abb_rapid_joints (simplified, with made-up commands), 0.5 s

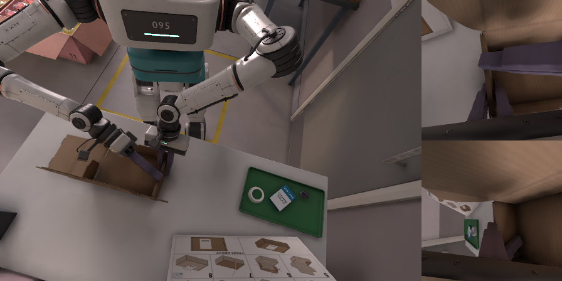R joints 80 49 -97 117 -133 25 128, 517 -16 890, 51 70 -50, -32 -39 -86, 0. L joints 114 9 -127 107 -104 48 89, 480 -1 823, 41 -12 -90, -28 -96 0, 15. Torso joints 288. Base. Camera 682 66 1548, -40 13 -91, 5 99 12
T_ROB_R: MoveAbsJ [80.0,49.4,-96.6,116.6,-133.4,24.9,128.2], v10, fine, tool0;
T_ROB_R: g_MoveTo 0.0;
T_ROB_L: MoveAbsJ [114.1,8.8,-126.7,107.2,-104.3,48.2,88.6], v10, fine, tool0;
T_ROB_L: g_MoveTo 15.4;
Set_torso [288.4];
Set_base [0.0,0.0,0.0];

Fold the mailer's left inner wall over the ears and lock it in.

T_ROB_R: MoveAbsJ [94.0,52.4,-101.5,120.8,-111.7,33.7,116.9], v150, fine, tool0;
T_ROB_R: g_MoveTo 4.4;
T_ROB_L: MoveAbsJ [114.1,8.6,-126.8,107.1,-104.2,48.5,88.6], v10, fine, tool0;
T_ROB_L: g_MoveTo 0.4;
Set_torso [289.2];
